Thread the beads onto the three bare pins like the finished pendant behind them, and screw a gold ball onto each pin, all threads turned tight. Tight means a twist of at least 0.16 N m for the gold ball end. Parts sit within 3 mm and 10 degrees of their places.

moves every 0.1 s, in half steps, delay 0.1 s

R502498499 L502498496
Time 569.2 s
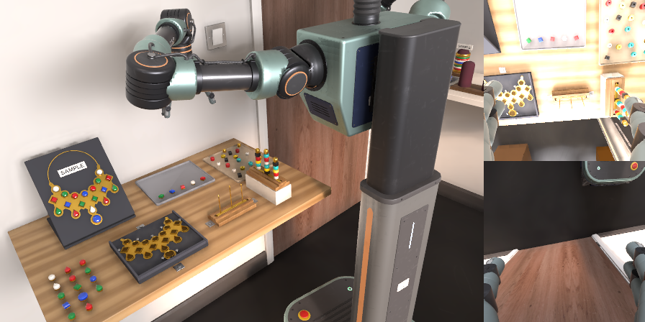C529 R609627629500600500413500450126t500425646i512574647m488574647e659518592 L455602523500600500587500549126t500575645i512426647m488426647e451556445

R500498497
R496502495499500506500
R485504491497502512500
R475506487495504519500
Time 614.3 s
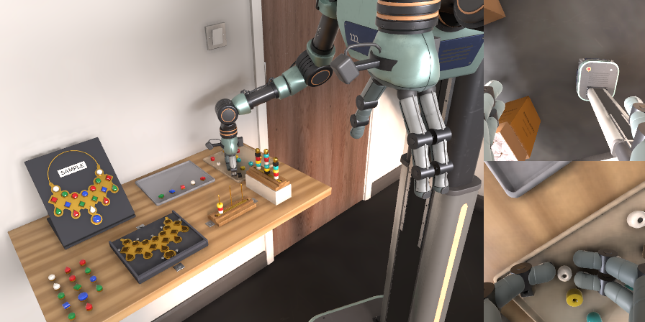C529 R480679554500600500486500599017t500482630i512517631m488517631e553593565 L542557356500600500471500596126t500575645i512426647m488426647e617509334

Rt500504500i500495500m500496500
Rt500505500m500495500
Rt500505500i500495500m500495500
Rt500504500i500495500m500495500
Rt500498500i500495500m500499500
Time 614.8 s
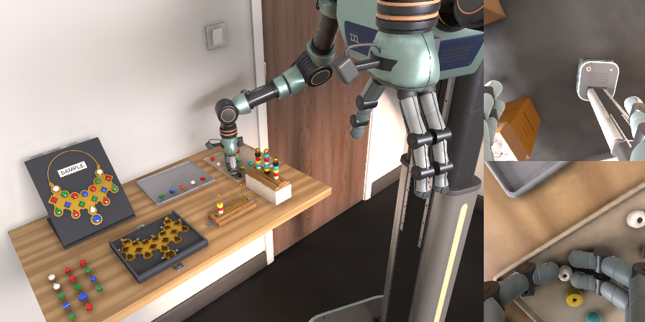C529 R480679554500600500486500599009t500487630i512512631m488513631e553593565 L542557356500600500471500596126t500575645i512426647m488426647e617509334

Ri500495500
Ri500495500
Rt500502499i500500499m500498499
R503496500t500504498i500500498m500497498
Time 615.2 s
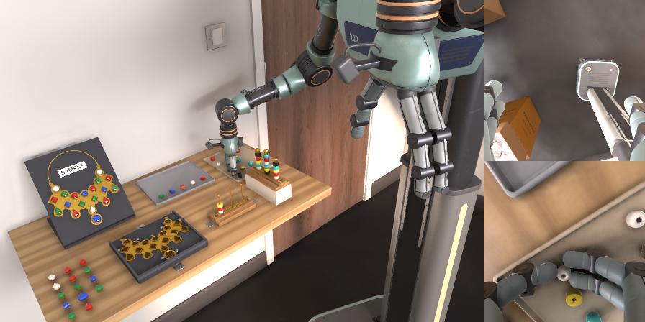C529 R480679554500600500486500599008t500485630i512506631m488512631e553593565 L542557356500600500471500596126t500575645i512426647m488426647e617509334

R502478499500496500500i500500499
R501456494500488500500t500503499m500497499
R496444475500476500500
R490446455500466500500
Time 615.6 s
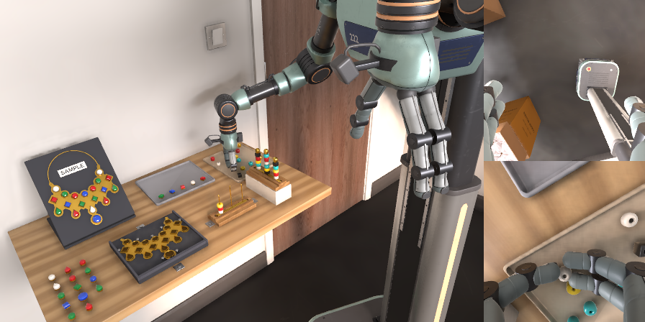C529 R480674553500600500480500598005t500487629i512507630m488511630e554591567 L542557356500600500471500596126t500575645i512426647m488426647e617509334

R482456435500462500500
R482468425500460500500m500496499
R484472421500460500500
R487474421500460500500
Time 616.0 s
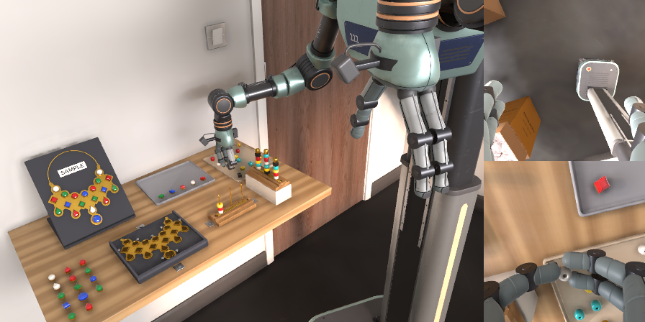C529 R476665537500600501451500587004t500487629i512507630m488511631e552596558 L542557356500600500471500596126t500575645i512426647m488426647e617509334

R495472422500462500500
R507470424500462500500
R520468428499462498500
R530468431497460500500
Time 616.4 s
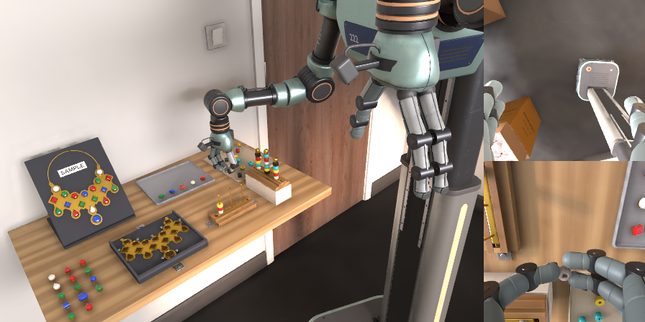C529 R476659523500600501431499572004t500487629i512506630m488511631e552600548 L542557356500600500471500596126t500575645i512426647m488426647e617509334

R538478432498460501500
R542490434500462500500
R542502434500464500500
R537508443500468500500
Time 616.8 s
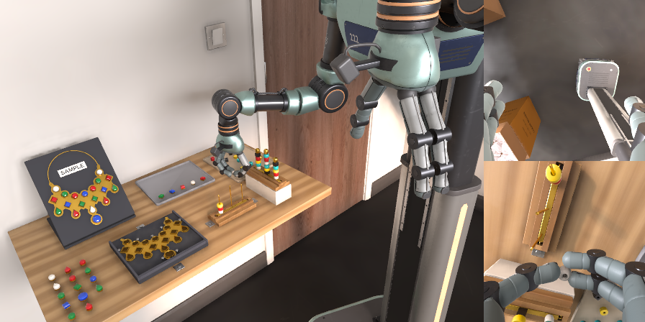C529 R484656508500600500413500550004t500487629i512506630m488511631e559604535 L542557356500600500471500596126t500575645i512426647m488426647e617509334

R525506463500478500500
R512504486500490500500
R505502496
hold
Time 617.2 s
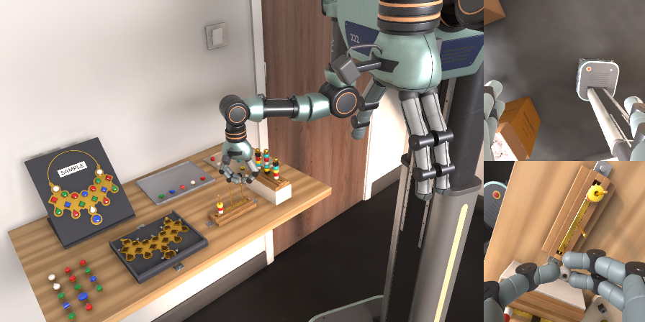C529 R488657501500600500407500537004t500487629i512506630m488511631e564604524 L542557355500600500471500596126t500575645i512426647m488426647e617509334

hold
hold
R501502504
R501506504
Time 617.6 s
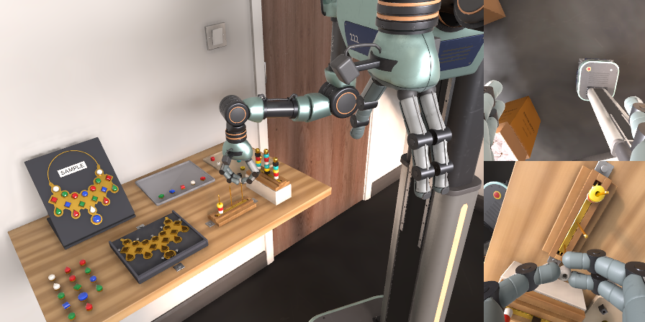C529 R488657501500600500407500538004t500487629i512506630m488511631e565604524 L542557355500600500471500596126t500575645i512426647m488426647e617509334

R502512503
R501514502
R501520502
R501526502
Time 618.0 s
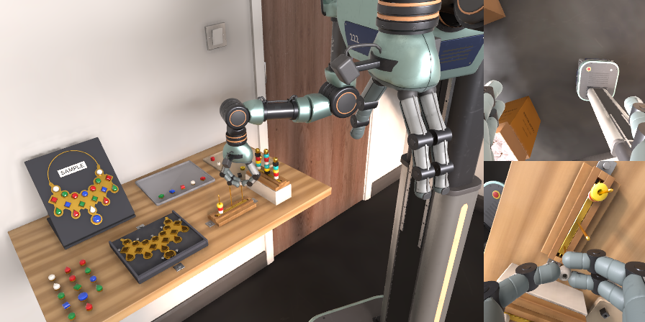C529 R488661501500600500407500538004t500487629i512506630m488511631e565604524 L542557355500600500471500596126t500575645i512426647m488426647e617509334

R501536502
R501544502
R501546502
R501542502
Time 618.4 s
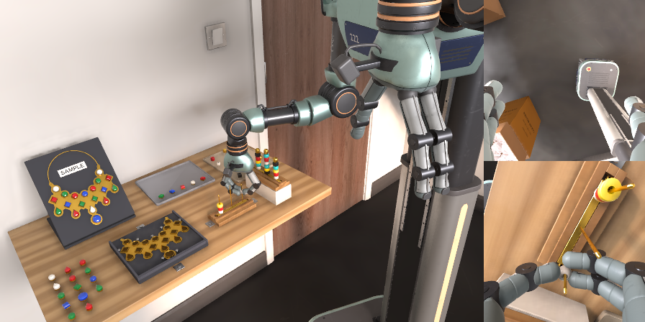C529 R488668501500600500407500538004t500487629i512506630m488511631e565604524 L542557355500600500471500596126t500575645i512426647m488426647e617509334

R501532502
R502520503
R502510503t500502500i500499500m500496497
hold
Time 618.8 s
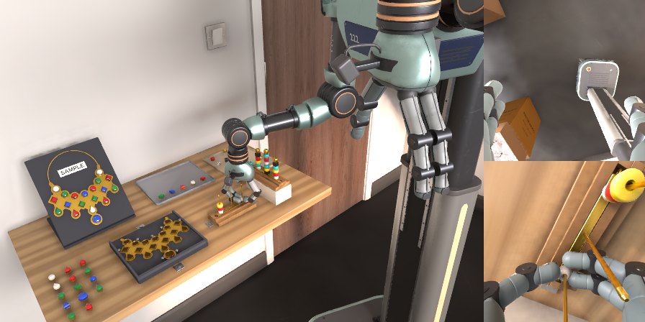C529 R488675501500600500407500538004t500487629i512506630m488511631e564604524 L542557355500600500471500596126t500575645i512426647m488426647e617509334

hold
hold
R500498503t500501499m500498499
R500496503t500500499m500499500
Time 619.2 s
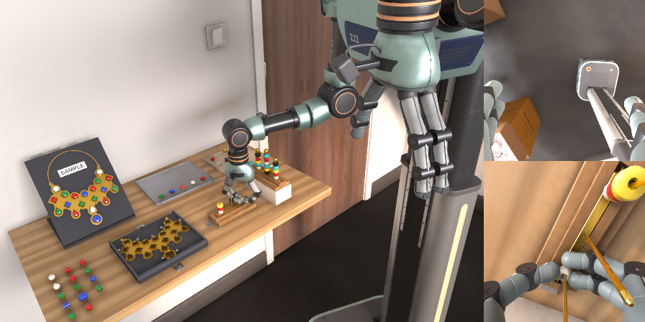C529 R488675501500600500407500538004t500487630i512506630m488511631e564604524 L542557355500600500471500596126t500575645i512426647m488426647e617509334

R501494502t500498500i500502500m500501500
R501492502t500497500i500504500m500503500
R501478502t500496500i500505500m500504500
R501458502t500493500i500511501m500508500
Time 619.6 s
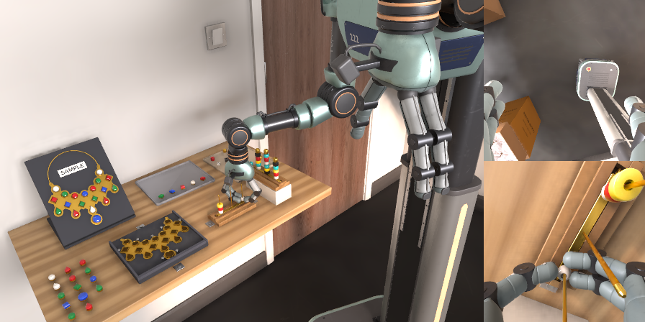C529 R488674501500600500407500538009t500485630i512508630m488513631e564604524 L542557355500600500471500596126t500575645i512426647m488426647e617509334

R501430502t500496500m500505500
R499412508499498498500
R487428535499490498500
R475456565500480500500
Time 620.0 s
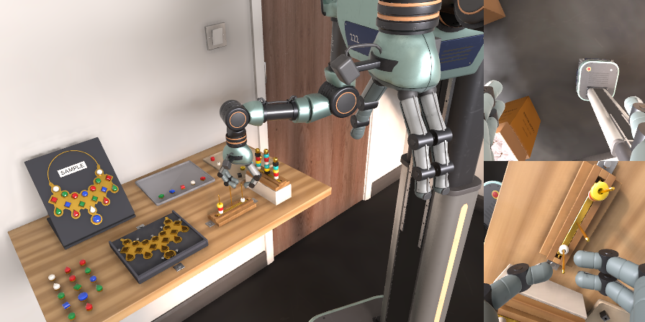C529 R488659502500600499407500536021t500480630i512517631m488518631e565604525 L542557355500600500471500596126t500575645i512426647m488426647e617509334

R465486588502476499500i500501500
R460504599500476500500
R462514601500476500500
R467514601500474500500
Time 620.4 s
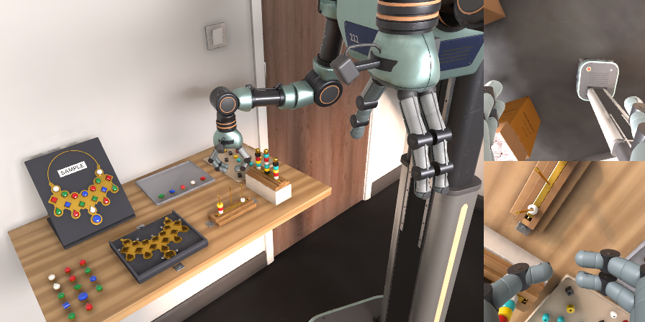C529 R479657523500600500402500518021t500480630i512518631m488518631e555600549 L542557356500600500471500596126t500575645i512426647m488426647e617509334

R476516602500474500500
R487520604500476500500
R503524602500476500500
R522526597498476501500
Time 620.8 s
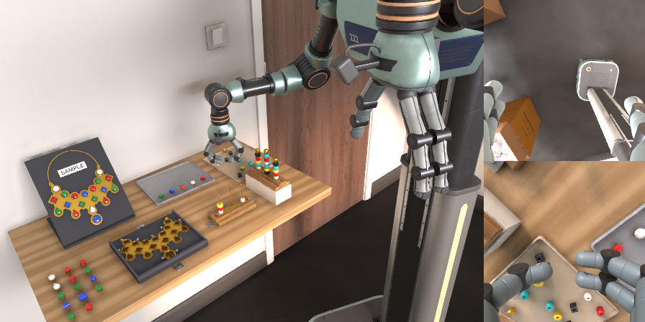C529 R475661542500600500400500501021t500480630i512518631m488518631e551594562 L542557356500600500471500596126t500575645i512426647m488426647e617510334

R550530580498476501500
R575534558500476500500
R594536536500476500500
R598534518501476502500
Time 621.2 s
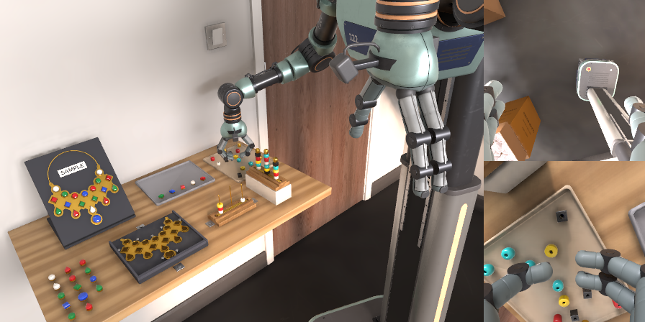C529 R487668557501600500401500484021t500480630i512518631m488518631e558585577 L542556356500600500471500596126t500575645i512426647m488426647e617510334

R587528508501480502500
R566520504500484500500
R541512501499490498500
R520504500
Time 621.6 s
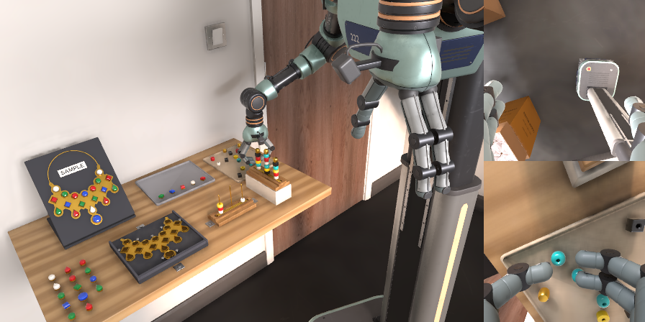C529 R503673559500600500405500470021t500480630i512518631m488518631e569579583 L542557356500600500471500596126t500575645i512426647m488426647e617509334

R507500499500498500500
R501500502
hold
hold
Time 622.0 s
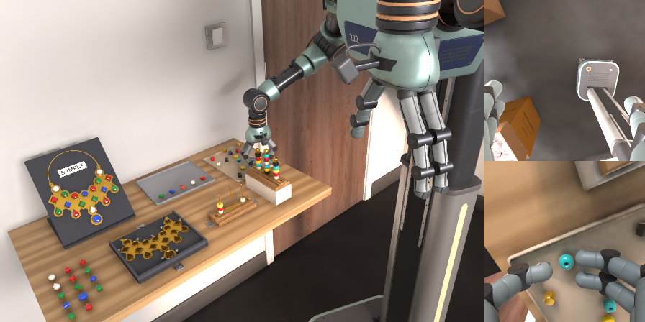C529 R505674559500600500405500469021t500480630i512518631m488518631e571579583 L542557356500600500471500596126t500575645i512426647m488426647e617509334

R500506500
R499514498
R499520498
R500520500
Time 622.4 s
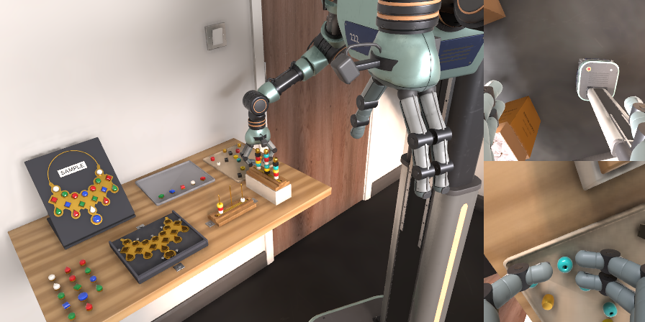C529 R504676559500600500405500469021t500480630i512518631m488518631e571580582 L542557356500600500471500596126t500575645i512426647m488426647e617509334

R500516500
R503512500
hold
hold
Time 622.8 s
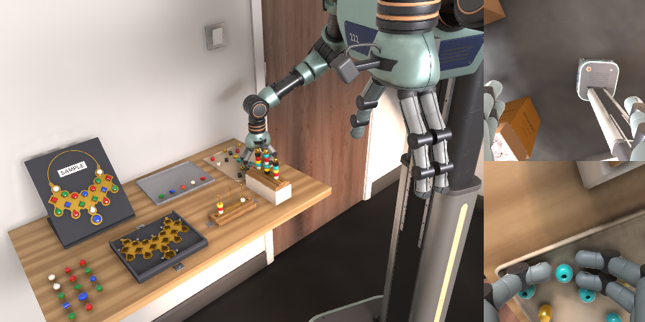C529 R504679558500600500405500469021t500480630i512518631m488518631e571583578 L542557356500600500471500596126t500575645i512426647m488426647e617509334

hold
Rt500506500i500495500m500495500
hold
Ri500495500m500495500
Rt500503500i500495500m500495500
Rt500498500i500495500m500500499
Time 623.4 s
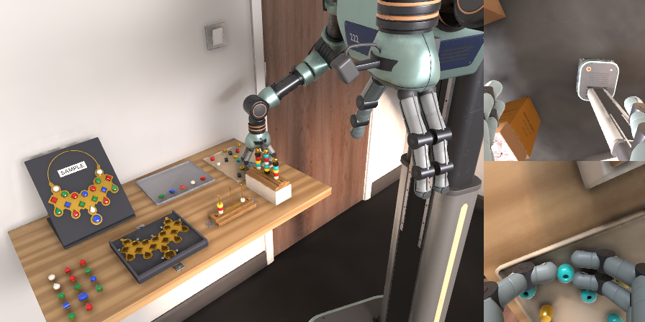C529 R504679559500600500405500469012t500485630i512514631m488514631e571583578 L542557356500600500471500596126t500575645i512426647m488426647e617509334

Ri500495500m500500499
Rt500498499i500495500
Ri500495500
Rt500502499i500500499
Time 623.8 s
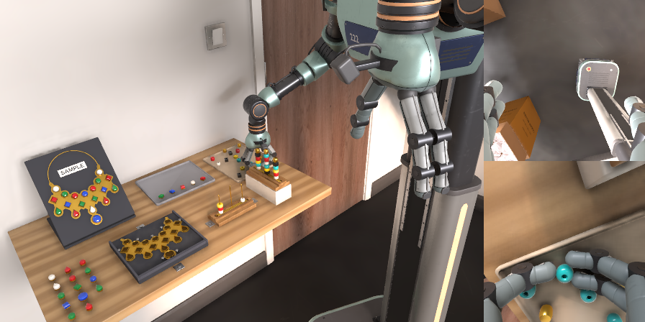C529 R504679559500600500405500469011t500483630i512509631m488514630e571583578 L542557356500600500471500596126t500575645i512426647m488426647e617509334

Rt500504498i500499498m500498499
R501488502500502500500t500504500i500498500m500497500
R501470502500504500500t500501500i500500501m500499500
R490452510500508500500t500502500i500499500m500498499
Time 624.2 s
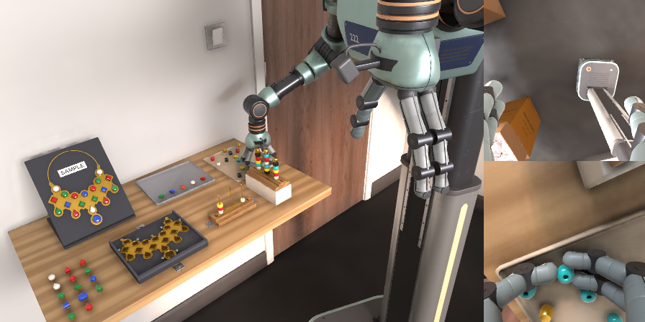C529 R504679559500600500405500469008t500486629i512506630m488514630e571583579 L542557356500600500471500596126t500575645i512426647m488426647e617509334

R473438521500514500500
R451438508500520500500t500503499i500498499m500497498
R433450476500524500500
R429462444498526501500
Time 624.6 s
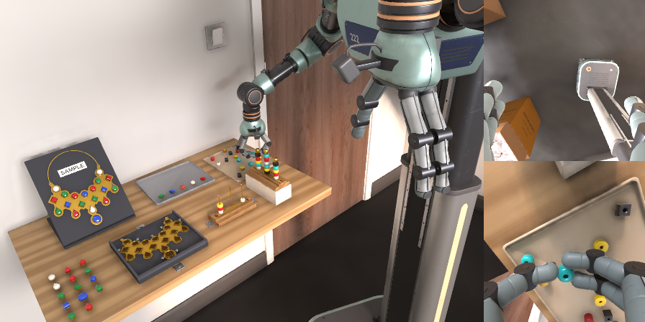C529 R499667561500600500402500479007t500486629i512505630m488514631e565575587 L542556356500600500471500596126t500575645i512426647m488426647e617509334

R434470425500526500500m500496499
R441472417500524500500
R444472412500524500500
R453474410500524500500
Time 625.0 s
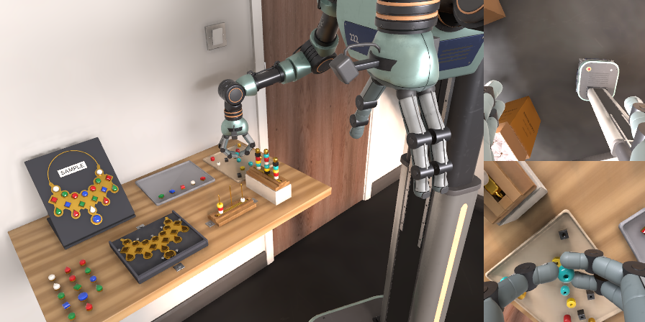C529 R484660547500600500400500497006t500486629i512504629m488513631e558588573 L542557356500600500471500596126t500575645i512426647m488426647e617509334

R460476407500524500500
R482478405501524502500
R509482404501524502500
R533492406500524500500
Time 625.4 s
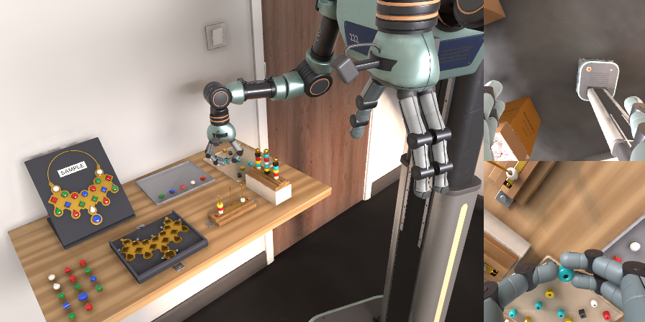C529 R476656527500600500401500515006t500486629i512504629m488513631e551599552 L542557356500600500471500596126t500575645i512426647m488426647e617509334

R547502410500524500500
R551508422500522500500
R544512436498518501500
R531510455498512501500
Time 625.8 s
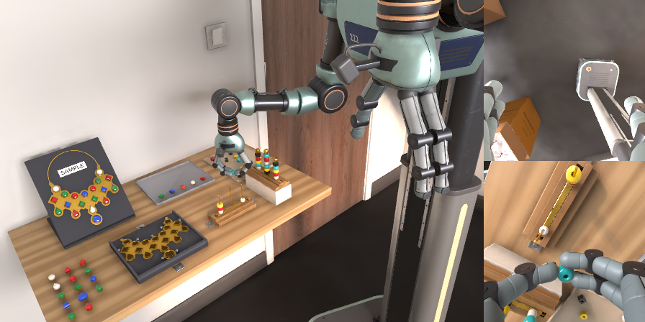C529 R485656506500600500406500533006t500486629i512504629m488513631e562604528 L542557355500600500471500596126t500575645i512426647m488426647e617509334

R517506477500506500500
R507504492
hold
hold
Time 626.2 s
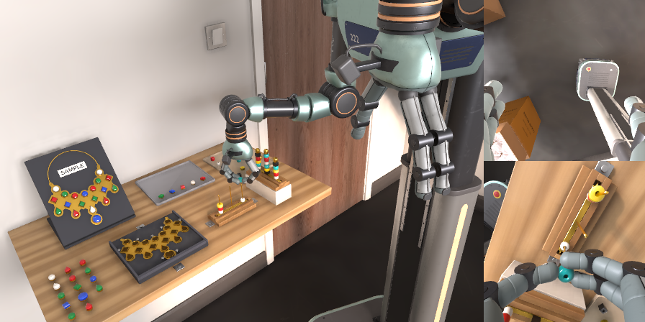C529 R488657501500600500407500537006t500486629i512504629m488513631e565604524 L542557355500600500471500596126t500575645i512426647m488426647e617509334

hold
hold
R502502503
R504506505
R502510503
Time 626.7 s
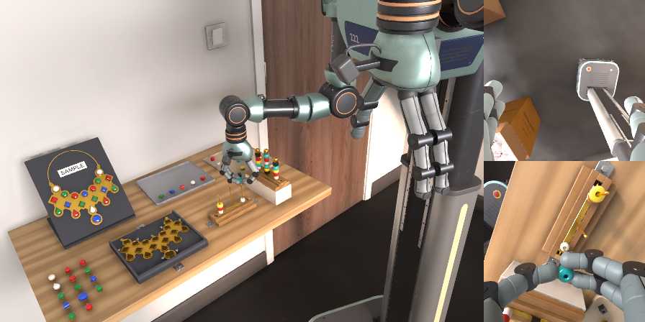C529 R488657501500600500407500537006t500486629i512504629m488513631e565604524 L542557355500600500471500596126t500575645i512426647m488426647e617509334

R501514502
R501522502
R502532503
R502542503
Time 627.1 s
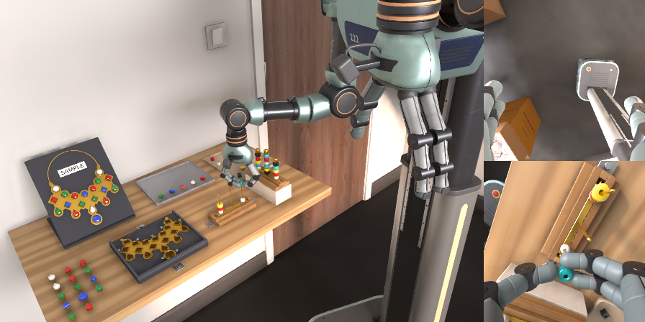C529 R489661501500600500407500537006t500486629i512504629m488513631e565604524 L542557355500600500471500596126t500575645i512426647m488426647e617509334

R501548502
R500540503
R500528503
R501514502
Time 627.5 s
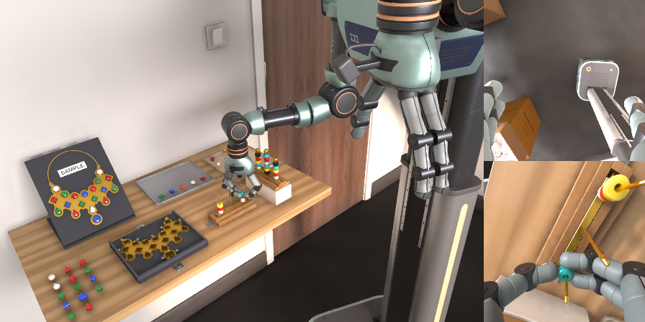C529 R489670501500600500407500537006t500486629i512504629m488513631e564604524 L542557355500600500471500596126t500575645i512426647m488426647e617509334

hold
hold
R502498503500502500500
hold
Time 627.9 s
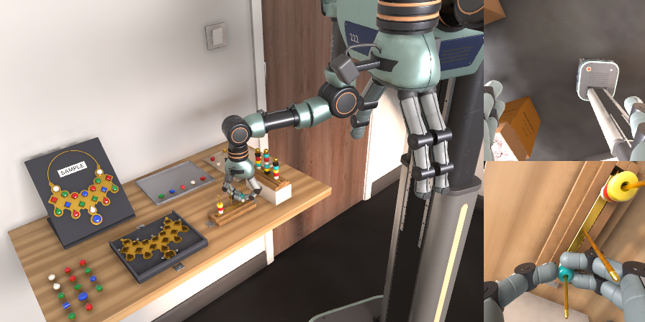C529 R489672501500600500407500537006t500486629i512504629m488513631e564604524 L542557355500600500471500596126t500575645i512426647m488426647e617509334

hold
Rt500502499m500497498
R501498502t500501500m500499500
R501496502t500499500i500501500m500501500
R501492502t500498500i500503500m500502500
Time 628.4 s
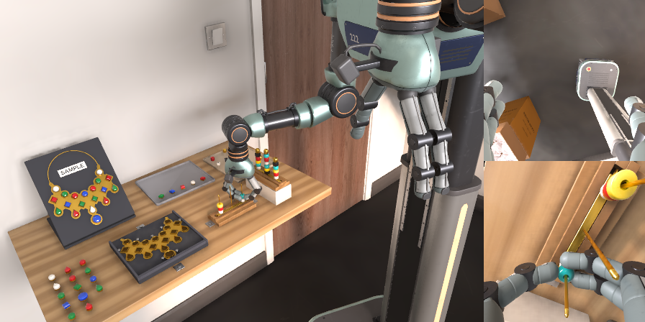C529 R489672501500600500407500538006t500486630i512504629m488514631e564604524 L542557355500600500471500596126t500575645i512426647m488426647e617509334

R501476502t500496500i500504500m500503500
R500454503t500495500i500505500m500504500
R496426508t500495500i500512501m500505500
R491412517t500497500m500503500
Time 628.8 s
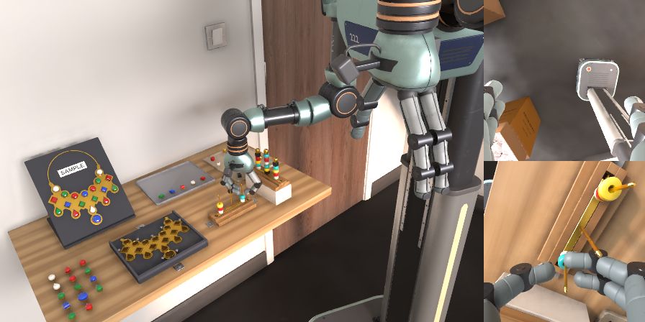C529 R489665501500600500407500538014t500482630i512509629m488517631e565604524 L542557355500600500471500596126t500575645i512426647m488426647e617509334

R470426543
R450454572m500500499
R443478593i500502500
R449494600
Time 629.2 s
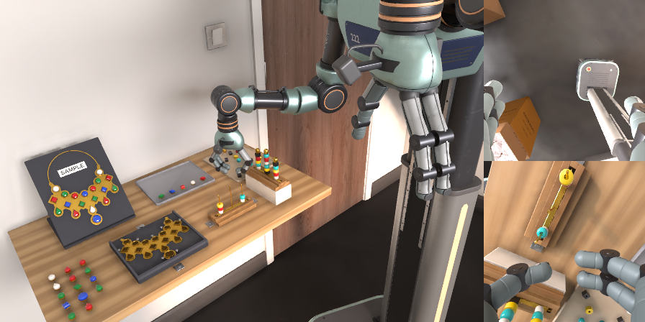C529 R480652514500600501407500538022t500479630i512518630m488519631e554602540 L542557355500600500471500596126t500575645i512426647m488426647e617509334

R471514603
R496530602
R519544599
R533552591
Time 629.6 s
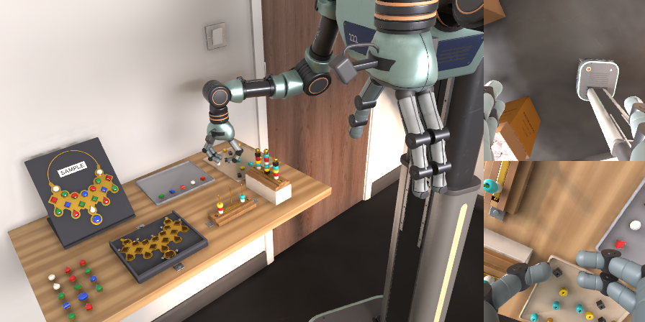C529 R476656533500600500407500538023t500479630i512519630m488519630e551597556 L542556356500600500471500596126t500575645i512426647m488426647e617510334

R542560584
R547562580
R544556567
R536544553
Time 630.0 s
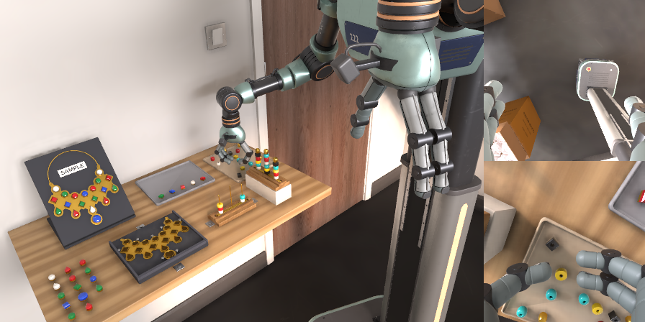C529 R484669550500600500407500538023t500479630i512519630m488519630e557590570 L542556356500600500471500596126t500575645i512426647m488426647e617509334

R523526533
R511512514
R505502504
hold
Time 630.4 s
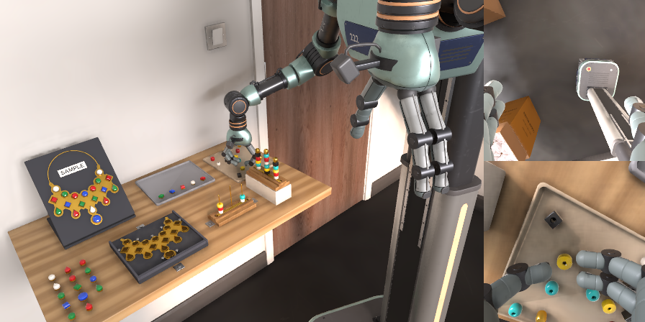C529 R488674556500600500407500538023t500479630i512519630m488519630e561587574 L542557356500600500471500596126t500575645i512426647m488426647e617509334

hold
hold
R501506502
R500516500
R500520500
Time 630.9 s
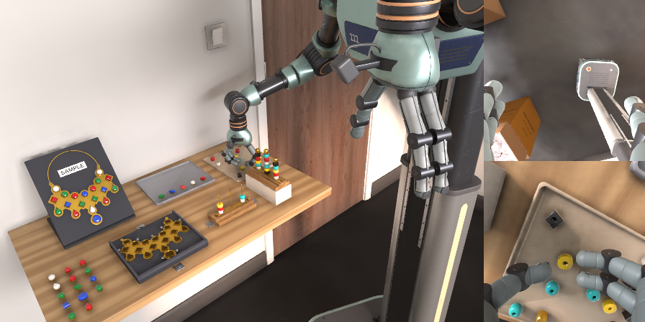C529 R488674556500600500407500538023t500479630i512519630m488519630e561587574 L542557356500600500471500596126t500575645i512426647m488426647e617509334

R500520500
R501516502
R501510502
hold
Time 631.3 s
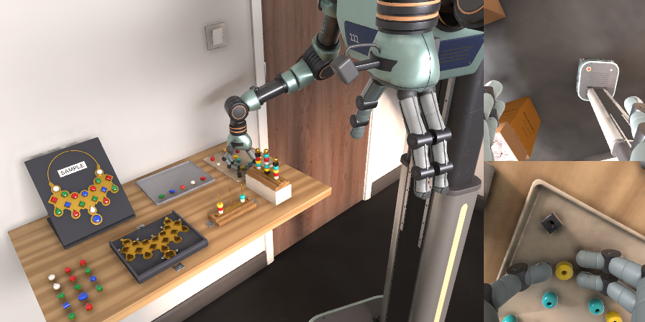C529 R488679556500600500407500538023t500479630i512519630m488519630e560590571 L542557356500600500471500596126t500575645i512426647m488426647e617509334

hold
R503500500
hold
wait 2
Rt500505500i500495500m500495500
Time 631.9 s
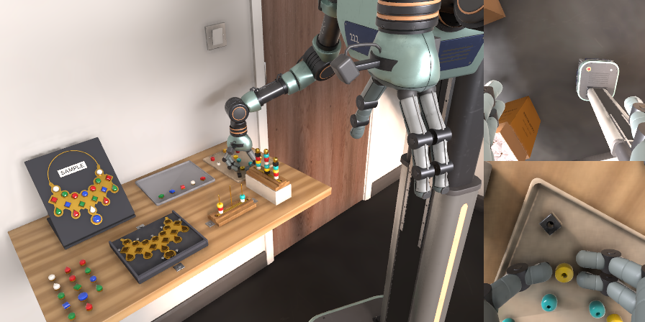C529 R488679556500600500407500538023t500480630i512519630m488519630e560590570 L542557356500600500471500596126t500575645i512426647m488426647e617509334

hold
Rt500505500i500495500
Rt500503500i500495500m500495500
Rt500503500i500495500m500495500
Rt500498500i500495500m500501500
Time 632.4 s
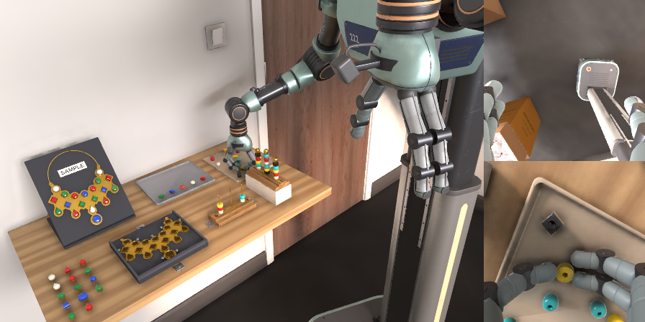C529 R488679556500600500407500538012t500485630i512514630m488514631e560590570 L542557356500600500471500596126t500575645i512426647m488426647e617509334

Ri500495500m500501500
Ri500495500
Ri500495500
Rt500503499i500500499m500498499
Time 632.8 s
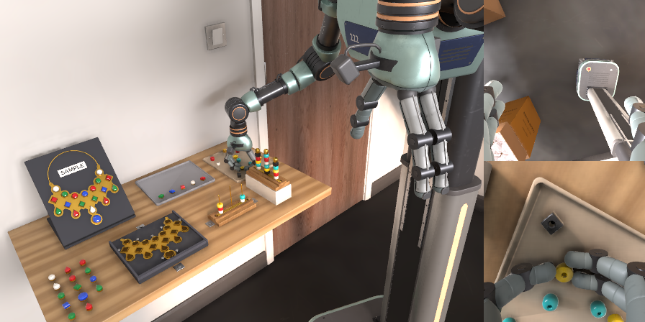C529 R488679556500600500407500538011t500483630i512508631m488514631e560590570 L542557356500600500471500596126t500575645i512426647m488426647e617509334

Rt500505499i500500499m500497499
hold
R501488502m500497499
R500470500i500499500m500496499
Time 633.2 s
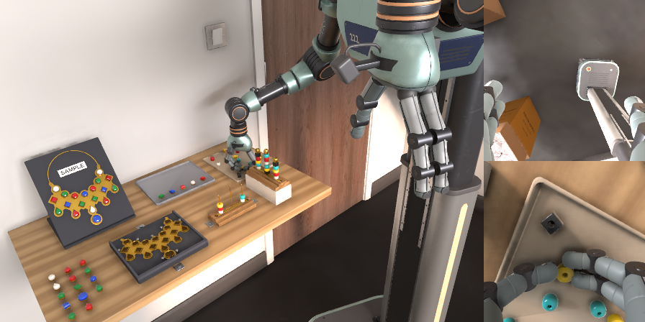C529 R488679556500600500407500538007t500486629i512506630m488514631e560590570 L542557356500600500471500596126t500575645i512426647m488426647e617509334

R493448491498498501500
R481430472
R469428453499500498500
R455434439
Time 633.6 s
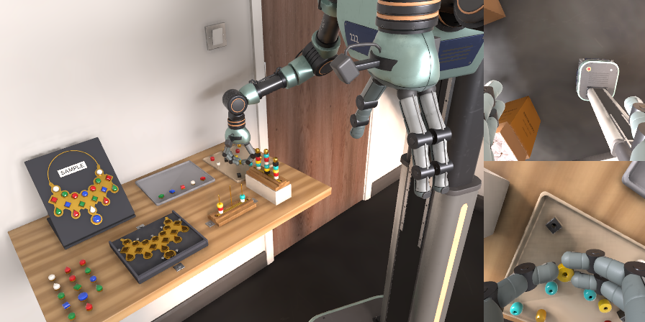C529 R485668552499600500407500537007t500486630i512506630m488514631e558588573 L542556356500600500471500596126t500575645i512426647m488426647e617509334

R449440428
R450444422
R459448418
R474454411
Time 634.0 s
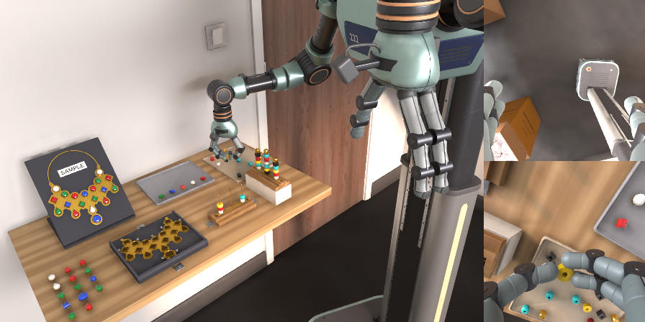C529 R476657539500600500407500537007t500486630i512506630m488514631e551593564 L542557356500600500471500596126t500575645i512426647m488426647e617509334

R498468410
R527488408
R550508411
R559522416
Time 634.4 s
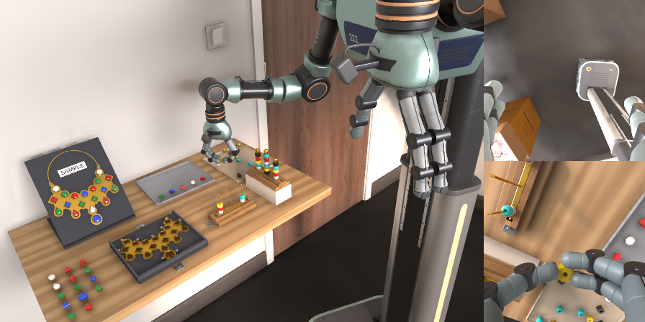C529 R475651520500600500407500537007t500486630i512506630m488514631e550600546 L542557356501600500471500596126t500575645i512426647m488426647e617509334

R556526429
R547526440
R532520460
R517512479
